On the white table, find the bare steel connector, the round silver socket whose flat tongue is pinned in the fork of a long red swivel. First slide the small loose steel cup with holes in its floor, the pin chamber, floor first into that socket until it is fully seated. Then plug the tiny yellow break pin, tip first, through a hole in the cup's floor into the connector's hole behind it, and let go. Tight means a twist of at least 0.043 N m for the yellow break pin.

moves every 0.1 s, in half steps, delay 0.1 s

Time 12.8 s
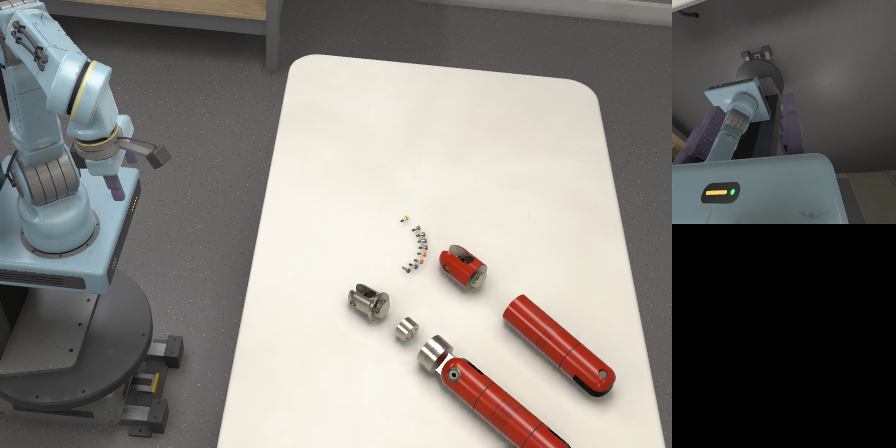C547 R435742475515599499491500400072e386716542

hold
R500496500
R500486500e500488500
R500474500e500472500
R500464500e500462500
R500454500e502460499
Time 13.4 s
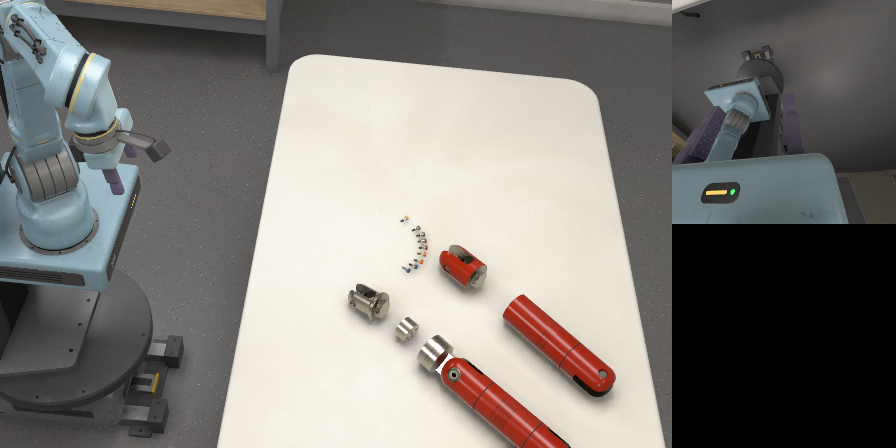C547 R435737475515599499491500400072e386713542

R500452500e501460497
R500454500e501460497
R500456500e500460500
R500460500e500460500
R500462500e498460501
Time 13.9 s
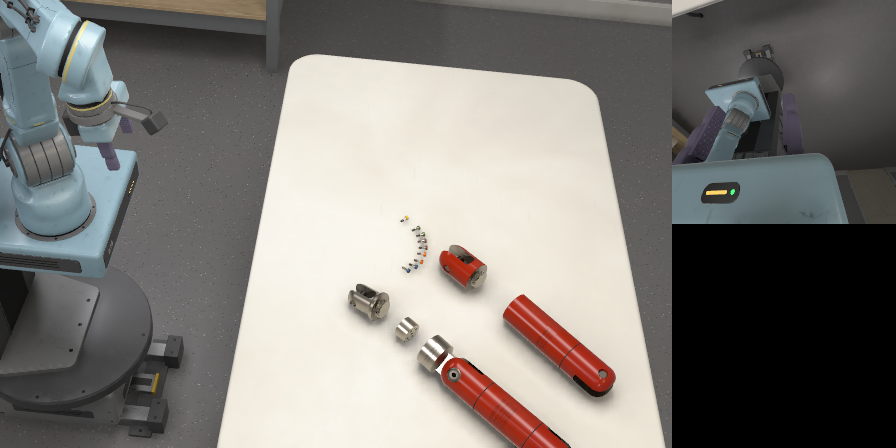C547 R436724475515599499492500400072e386702542

R500462500e500460500
R500460500e500460500
R500462500e500460500
R500462500e500460500
R500462500e500460500
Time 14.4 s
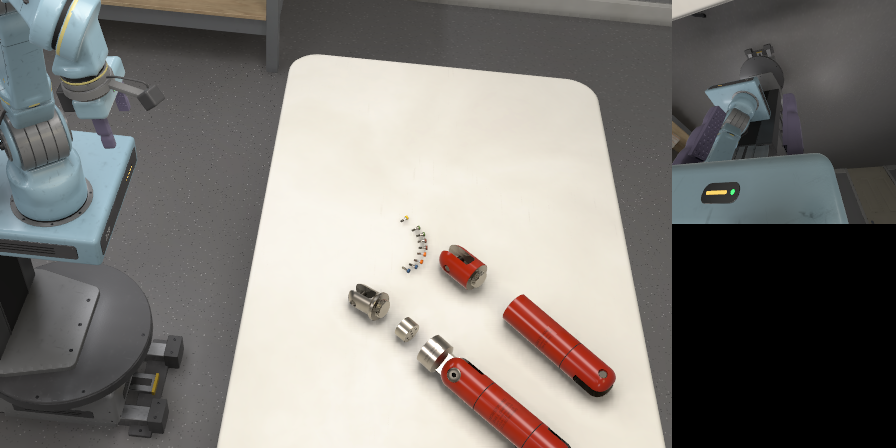C547 R435714475515599499492500400072e386691542

R500460500e500460500
R500460500e500460500
R500464500e500460500
R500470500e499458503
R500480500e497468503
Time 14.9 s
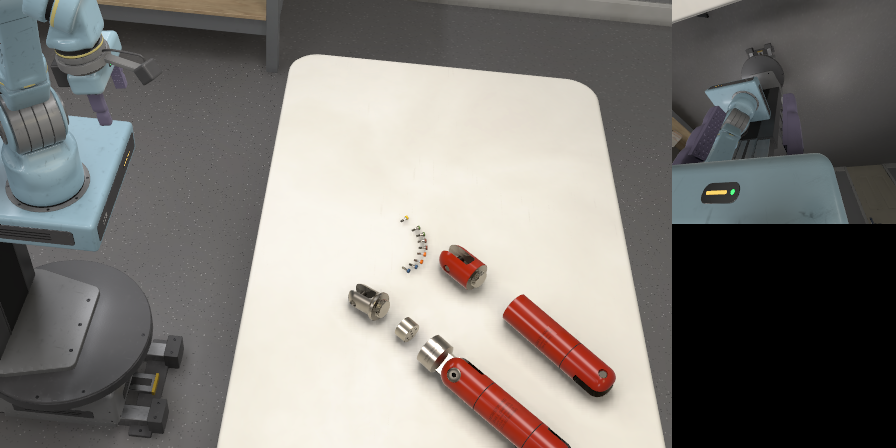C547 R435703475515599499492500400072e386680542

hold
hold
hold
hold
hold
B502500500
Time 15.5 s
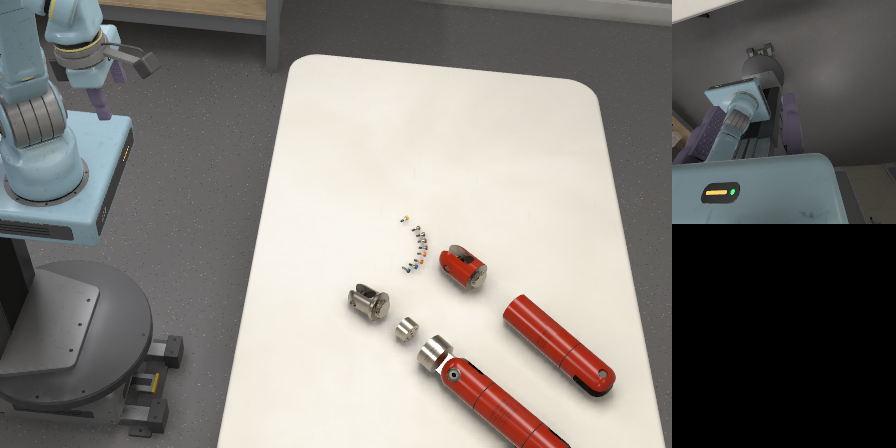C547 R435702475515599499491500400072e386676542

B512500500
B525500500
B532500500
B529500500
hold
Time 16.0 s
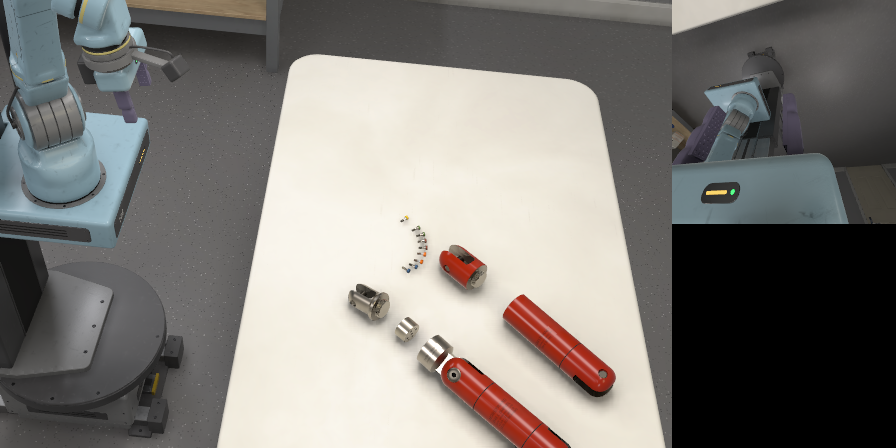C547 R446702474515599499492500400072e395676542

hold
hold
hold
hold
hold
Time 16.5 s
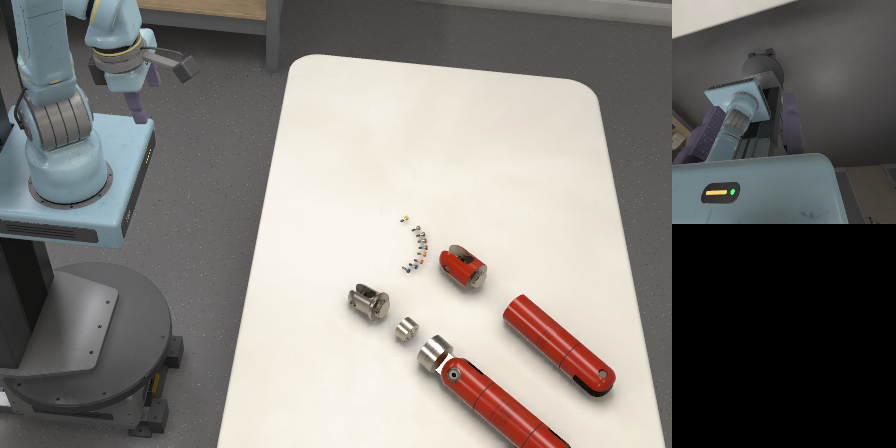C547 R448702474515599499491500400072e398676541

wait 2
R500500500
R501504497500496500500
R505508496498492501500
R508512492496490502500
R511516491496486502500
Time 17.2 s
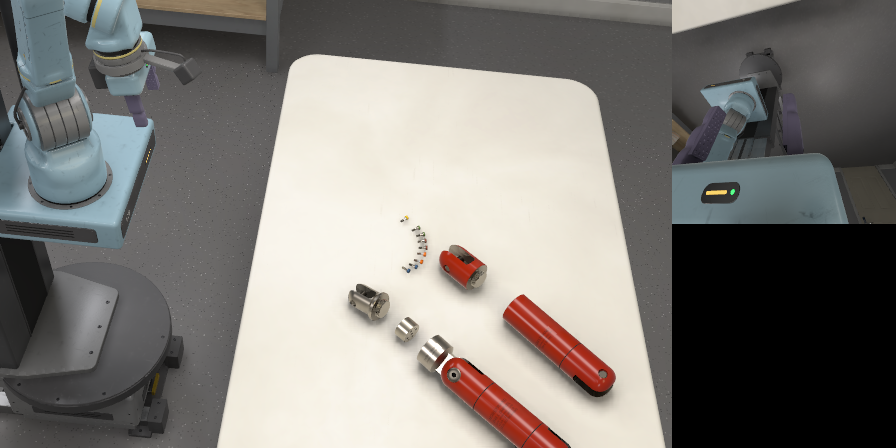C547 R448703474515599498496499400072e398676541

R513520485497482503500
R517526484495478504500
R521530482495474504500
R521534482493470503500e519506489
R525540478491466504500e524506489
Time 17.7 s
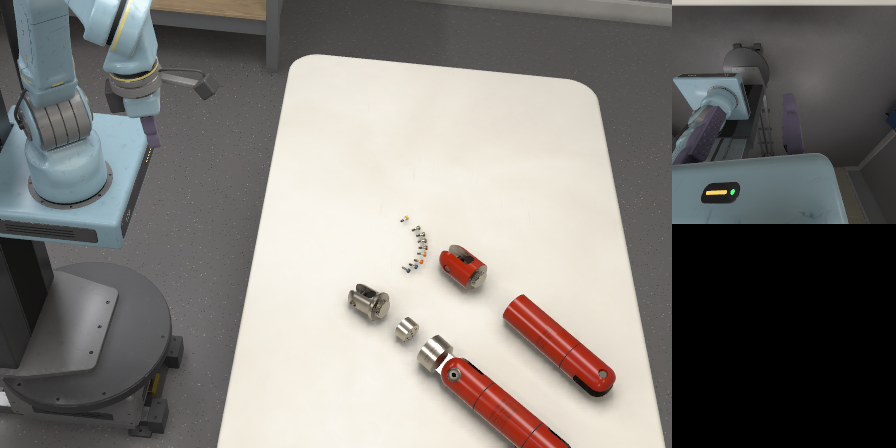C547 R453709469513599497516495401072e401677538

R530542478492462506500e525506487
R532546477492460506500e526508484
R534552478492456506500e528510483
R537554479491452509500e530512484
R539558480489450509500e533512485
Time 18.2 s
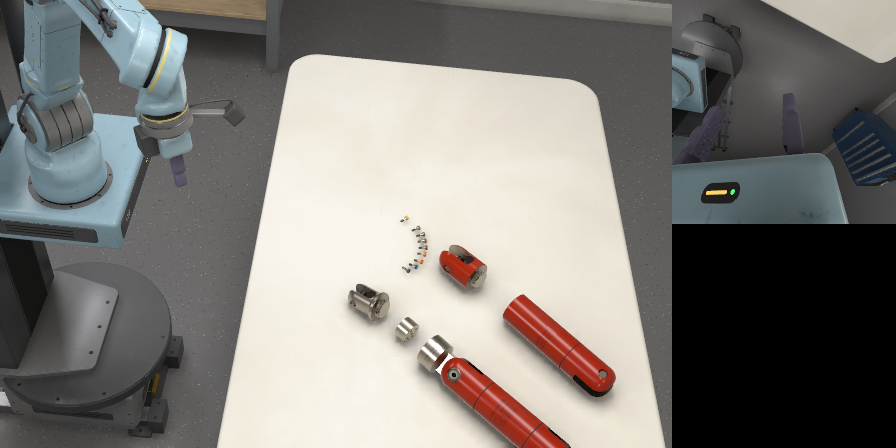C547 R461723463509599493553489416072e408679534

R545562482489448509500e536514488
R545564482489446509500e539514489
R546568486487442510500e542516492
R550572489487440510500e543518494
R551574491486438513500e546520495
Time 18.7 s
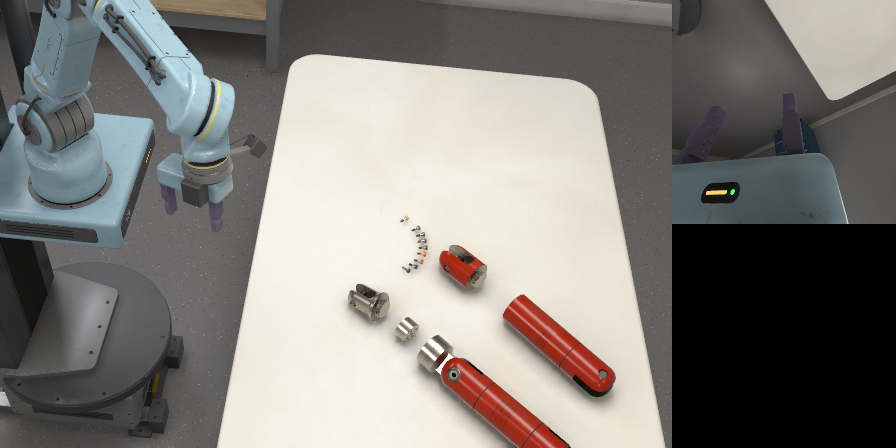C547 R474741459506599486590489457072e419683531

R550574493485436515500e549520498
R552574499485434515500e552522503
R551574502485434515500e553524507
R551578502484432518500e555526511
R551576506482430519500e554526513
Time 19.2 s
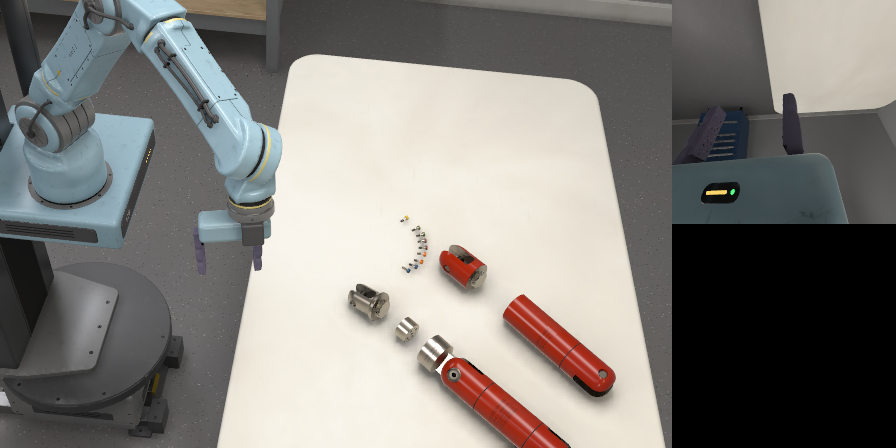C547 R488762458504597475598501520072e432690530

R548572509482430519500e552528519
R548572514481428521500e553530525
R546568515477428523500e554530529
R545566517477430523500e551530532
R542562521476430526500e550534535
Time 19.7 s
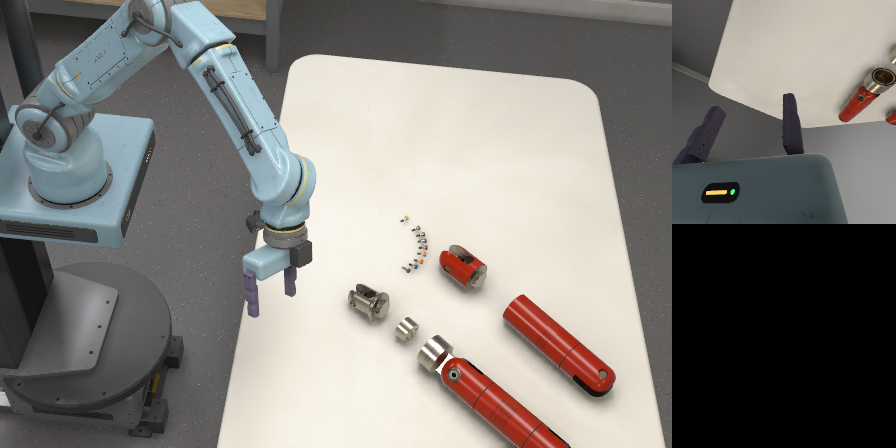C547 R500780460506593463567524571072e447698536

R540558522475430527500e548534540
R538554522475430527500e547534543
R536550523473432527500e546536545
R535544526472434530500e542536549
R534538529470436531500e537536549
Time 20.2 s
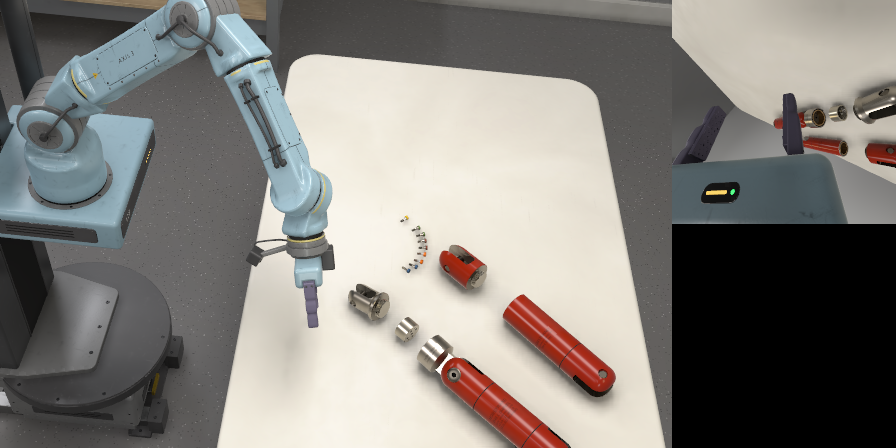C547 R512797467515583447494555584072e461707546

R531534526469438529500e533534551
R530530528469438529500e532536552
R528524529467442530500e528536553
R526520530467444530500e523534553
R527516532467446530500
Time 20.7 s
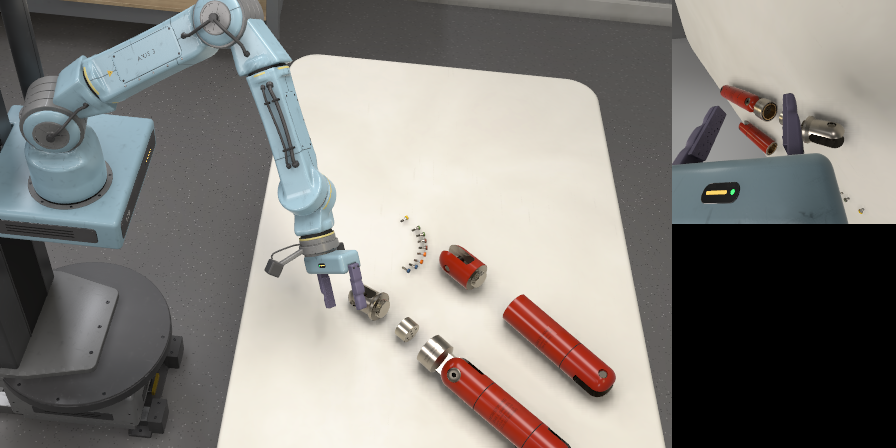C547 R520806475527571435436564544072e470717560

R524510529466450528500
R523510532466452526500
R523506532467456525500e512532547
R523502532467458525500e508526542
R519500529468462523500e506526543
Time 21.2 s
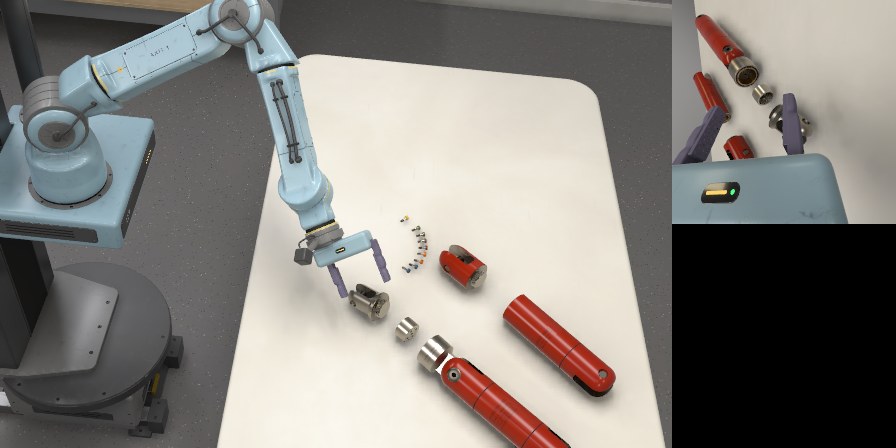C547 R527808483541559431413548489072e474726575

R517500529468464521500e505528541
R517498529469466520500e504526538
R514496527473470518500e502522534
R513496525476474515500e501520532
R512496523477478512500e501522528
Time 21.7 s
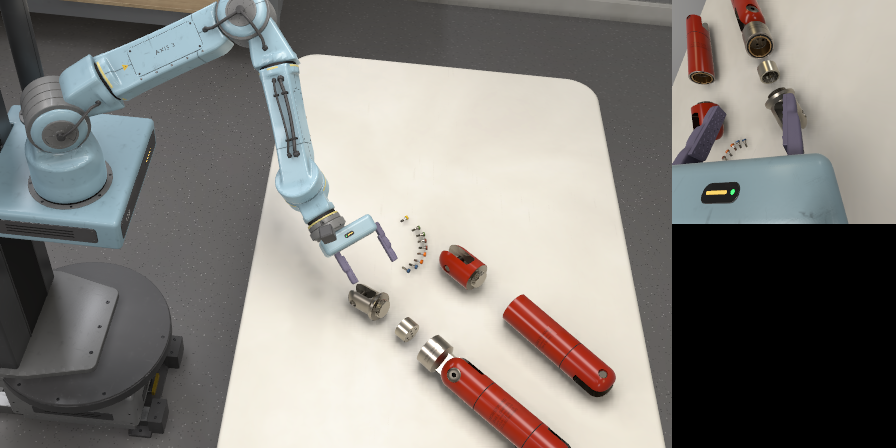C547 R531807491554548431416522450072e475733585

R510496522479480512500e499516527
R508496518481482511500e499514522
R507498516484486509500e499512518
R506498513490490507500
R504496509491492504500
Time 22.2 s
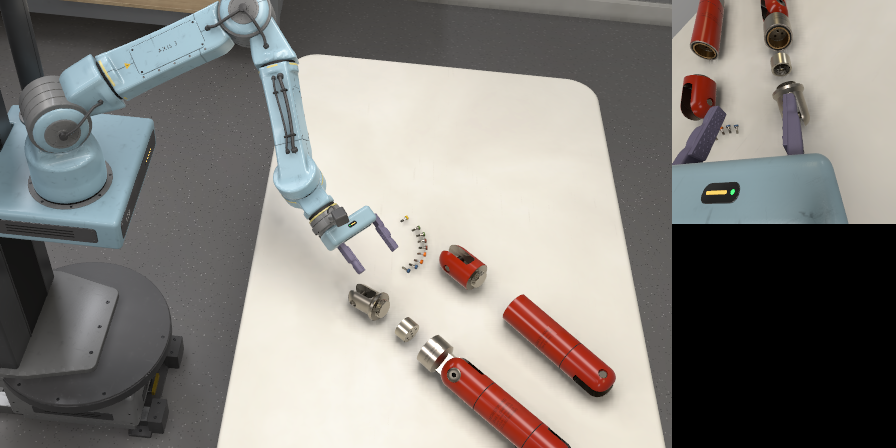C547 R534806497561542433425504434072e475737592

hold
R502500504498498501500
hold
hold
hold
R504502494502500505480
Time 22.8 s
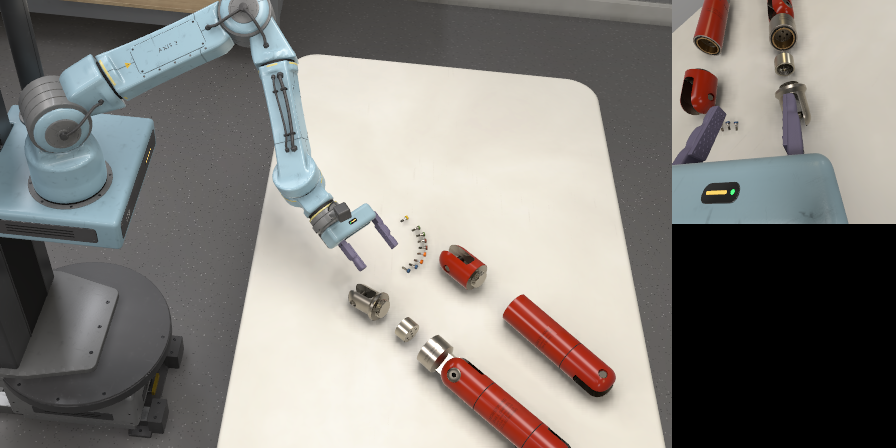C547 R534806498562541433427500432072e475738594

R509502485507502510500
R515504474510502517500
R520504467513502525500
R522504462517502528500
R524502461517502529500
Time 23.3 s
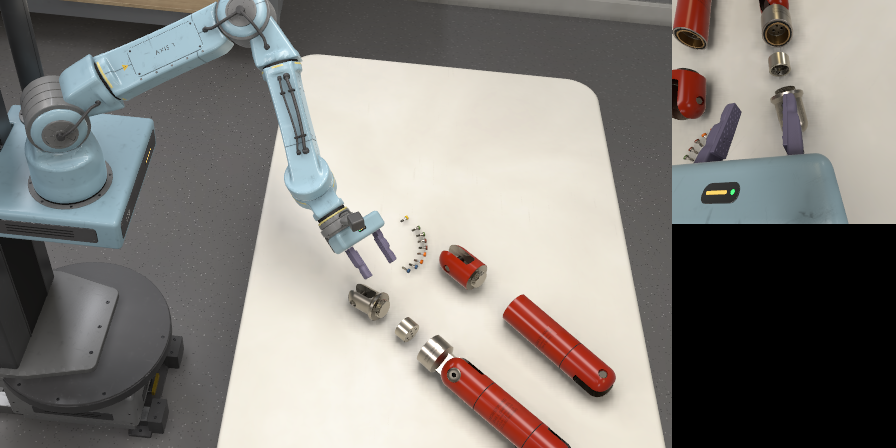C547 R537807494557551435426496433052e475731583

R524504461517502529500
R522508462517502528500
R522514460517504529500
R522520462517504529500
R520520465515502524500
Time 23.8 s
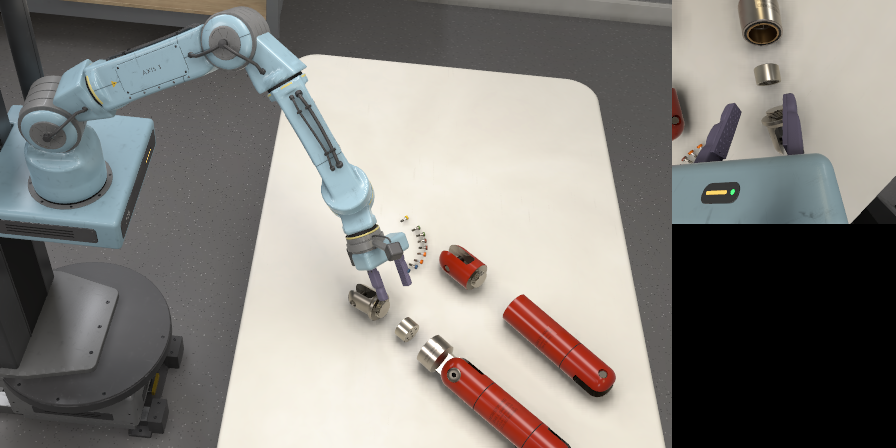C547 R544810482535576445427485433052e473723551

R514520472513502520500
R510514483509502516500
R507512486507502510500
hold
R500502500501500502500
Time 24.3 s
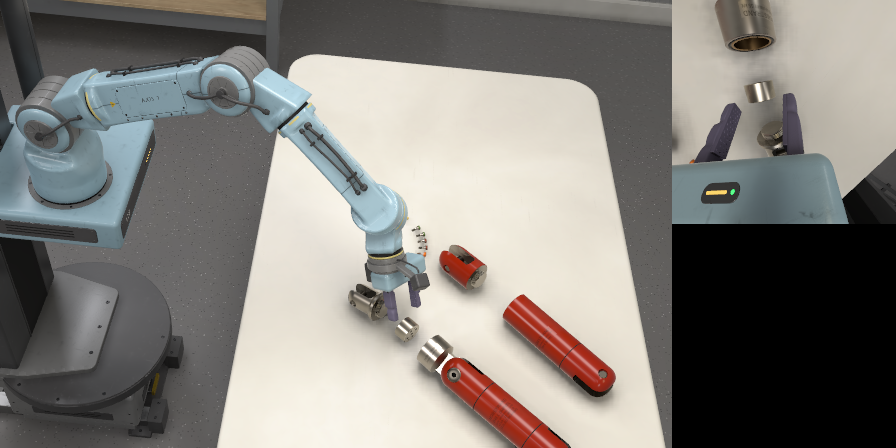C547 R548814475520586453429480433052e475731535

hold
hold
hold
hold
R502516499
R503532501
